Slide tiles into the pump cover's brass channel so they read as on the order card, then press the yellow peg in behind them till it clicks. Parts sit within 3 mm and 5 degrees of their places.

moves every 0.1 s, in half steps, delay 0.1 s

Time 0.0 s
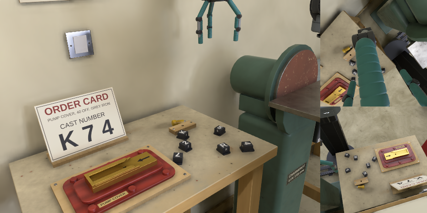C522 R549535489499600500582501558128e586444447

hold
B500504500
B500513500
B500527500
B500540500
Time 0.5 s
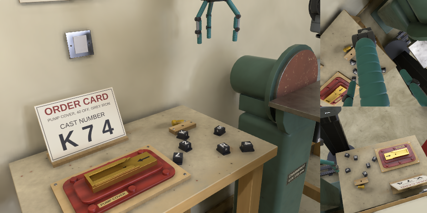C522 R545535487499600499582501558128e581444444

B501550499
B501556499
B500561499
B500562499
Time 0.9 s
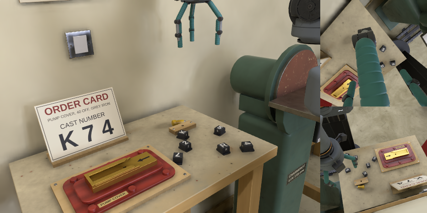C522 R525535473499600500582501558128e562444430

B500560500
B500554500
B501546499
B501536499
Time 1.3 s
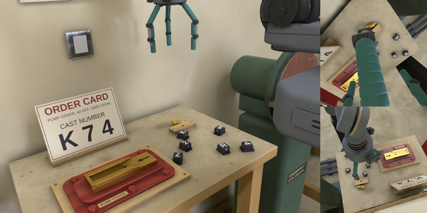C522 R504535458500600500582500558128e542444416

B500524500
B499511500
hold
hold
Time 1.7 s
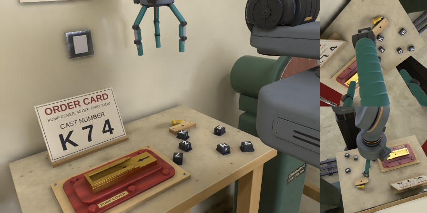C522 R499535454500600500582500557128e536444412

hold
hold
hold
hold
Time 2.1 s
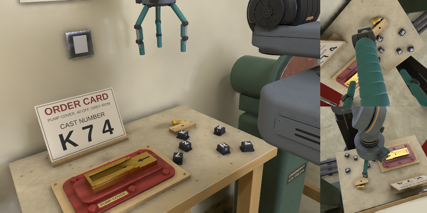C522 R500535455499600500582501557128e537444413

hold
hold
hold
R505526497500482500460
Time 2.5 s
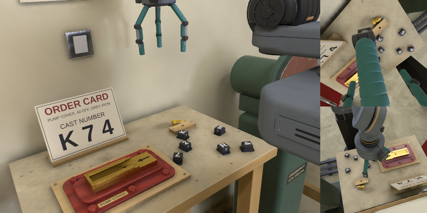C522 R500535455499600500582501557128e537444413

R514556496500462500460
R521586497500444500460
R526606494500428500460
R529618491500420500460
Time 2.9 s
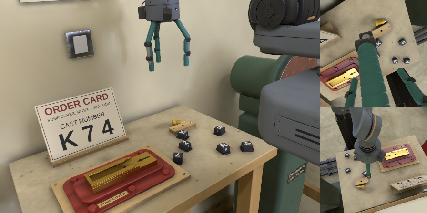C522 R503550454500600500559500581112e536445415

R529620491500418500460
R529620491500418500460
R528622494501418502460
R528618494501422502467
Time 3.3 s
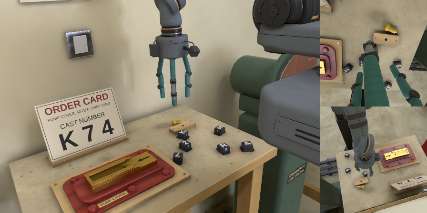C522 R510580452500600500492500600071e531456428

R525608493500430500500
R515586495500452500500
R506560499501478502500
R502530499501492502500
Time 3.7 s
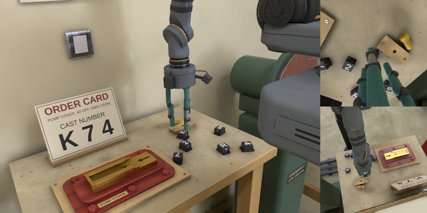C522 R514598451501600500457501591047e528468436

hold
hold
hold
R504508503500502500500
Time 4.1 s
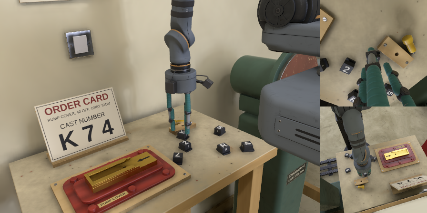C522 R514600451500600500456500590047e527470437

R506518504
R506522504500502500500
R503520501
R500512500
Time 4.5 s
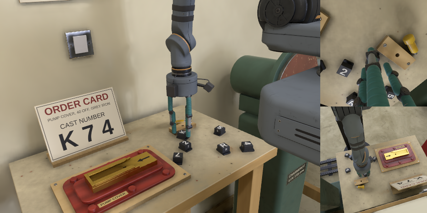C522 R515604452500600500457500590047e527473439

R498504501
hold
R500500500500500500476
hold
hold
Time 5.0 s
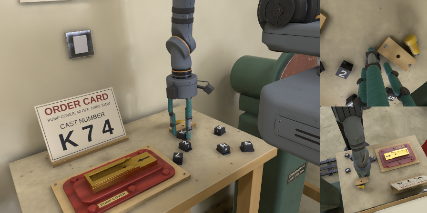C522 R515605452500600500457500590047e526475439

hold
hold
hold
hold
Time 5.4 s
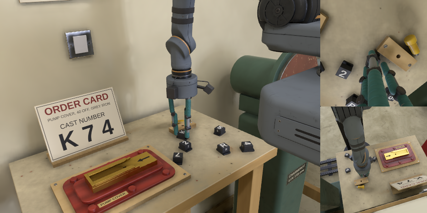C522 R515605452500600500457500590033e526475439

hold
hold
hold
R500478500
R497456495
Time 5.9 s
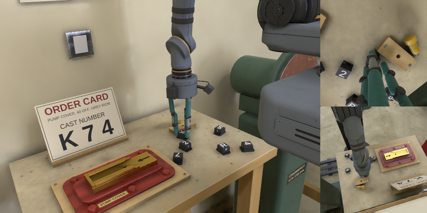C522 R515605452500600500457500590033e526475439

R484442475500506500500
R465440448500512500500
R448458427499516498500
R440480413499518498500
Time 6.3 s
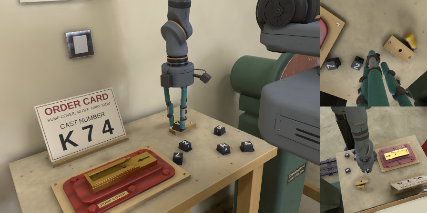C522 R509592442500600500464500593033e523463428

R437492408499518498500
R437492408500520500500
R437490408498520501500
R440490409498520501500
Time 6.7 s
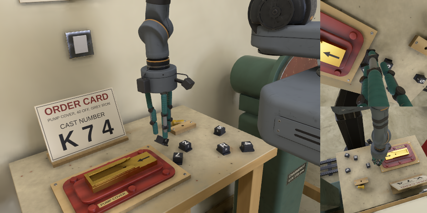C522 R495590422500600500478500598023e511460412

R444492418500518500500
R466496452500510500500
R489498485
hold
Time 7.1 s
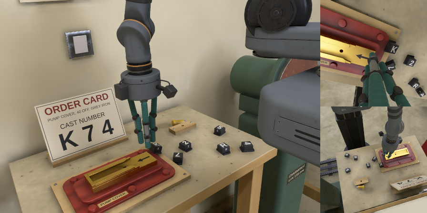C522 R487588410501600501486499599023e505459402

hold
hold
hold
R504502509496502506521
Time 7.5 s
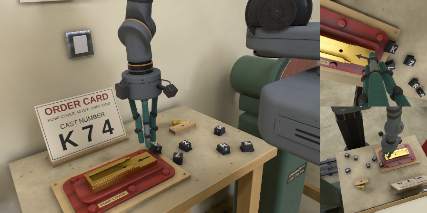C522 R487588410500600500486500599023e506459402

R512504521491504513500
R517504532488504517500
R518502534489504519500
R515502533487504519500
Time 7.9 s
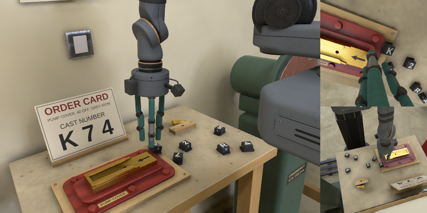C522 R490590416490599494489505599044e515460413

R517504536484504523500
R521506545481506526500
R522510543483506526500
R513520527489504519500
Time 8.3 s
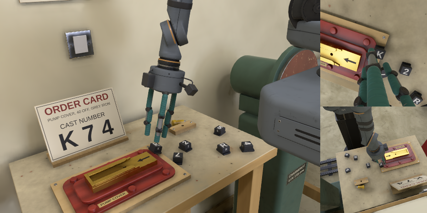C522 R494591424475596485492514599044e531465422

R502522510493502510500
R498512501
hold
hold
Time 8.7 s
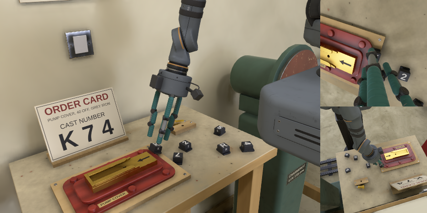C522 R495594426469593481492517598044e539471428

hold
hold
R500510504497498504500
R501520506496498506500
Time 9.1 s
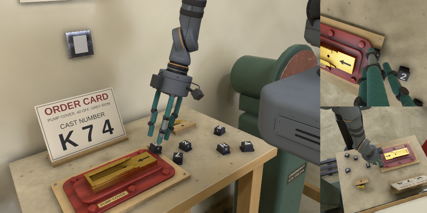C522 R495594426469593481492517598044e539471428

R503526505498498505500
R501528502
R500528500
R500524500
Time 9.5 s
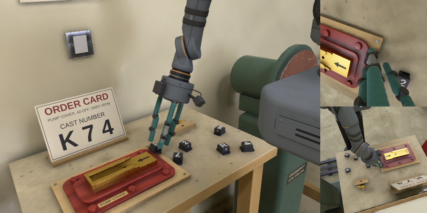C522 R495600427467592479490519598044e540478430

R500512500500500500500
R500504500
hold
R500500500500500500479
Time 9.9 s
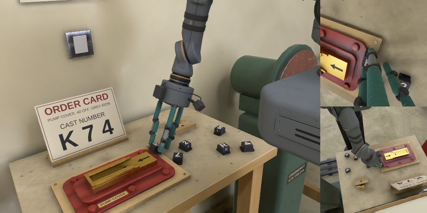C522 R495603427467592479490519598044e540481430

hold
hold
hold
hold
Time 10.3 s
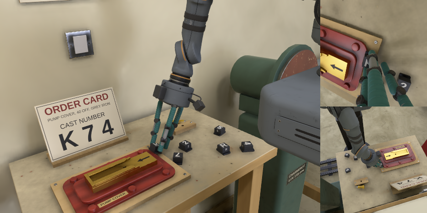C522 R495603427467592479490519598033e540481430

hold
hold
hold
R500474500
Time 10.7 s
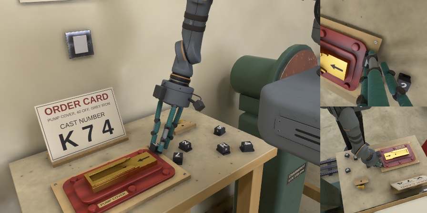C522 R495603427467592479490519598033e540481430

R499450498
R494440487504500494500
R487444473507500488500
R480464461511498481500
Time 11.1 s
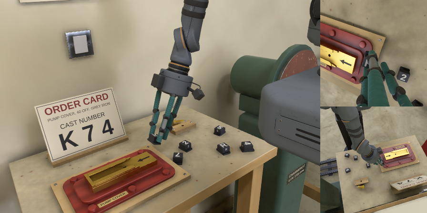C522 R495592426469593481491517598033e540472428

R475484452513498476500
R474494450515500475500
R476496449515500475500
R478498453514498478500
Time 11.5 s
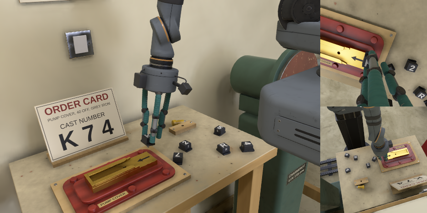C522 R489588414486599491492508599033e519460413

R480498457513498481500
R485504463512500483500
R490516469509500487500
R493522481507500492500
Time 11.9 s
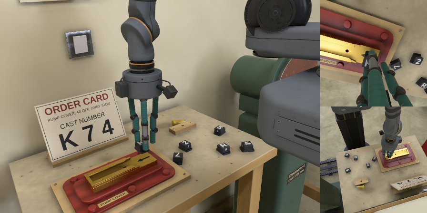C522 R486589406498600498492502600033e504459401

R497514493505500496500
hold
hold
R492506493
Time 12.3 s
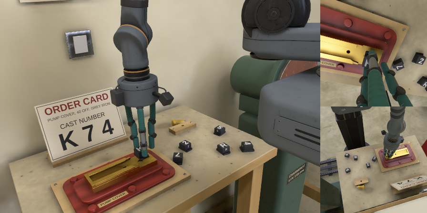C522 R485591405500600500492500600033e502461398

R485514487500498500500
R482516486
R486512489500500500510
R493506494
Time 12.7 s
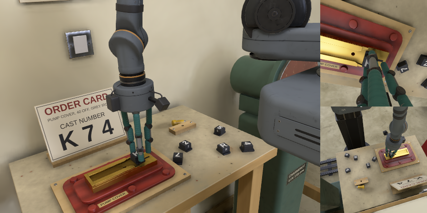C522 R482594403500600500491500600033e499463397

hold
hold
R496500497
R483498488
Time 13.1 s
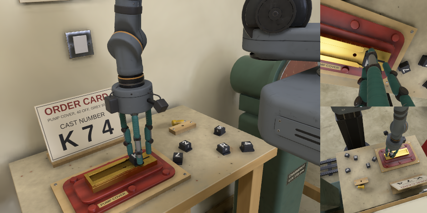C522 R481594402500600500492500600043e498464396

R470496479
R464498475
R464500475
R458500471
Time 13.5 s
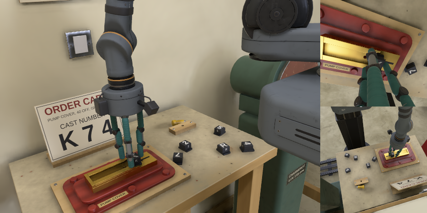C522 R475594398500600500492500600043e496465392

R449500467
R445500462
R445500462
R445500462
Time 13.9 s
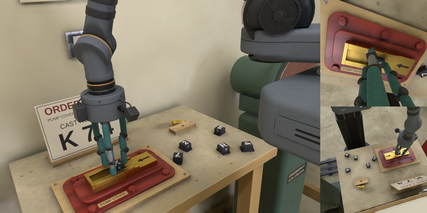C522 R464594390501600500492500600043e492467386

R446500466
R459500475
R474500483
R488500493
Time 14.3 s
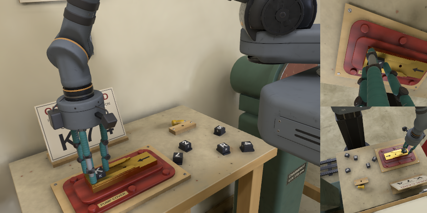C522 R455594383501600500492500600043e488471379

hold
R500500500
hold
R500496500500500500505
R504478503
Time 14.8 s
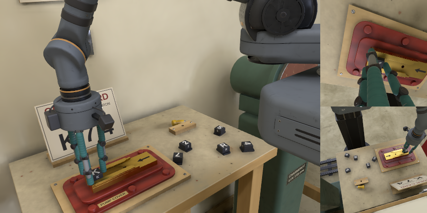C522 R454594383500600500492500600043e487471378

R512464507
R541470525500496500500
R571486544500490500500
R590502555498486501500
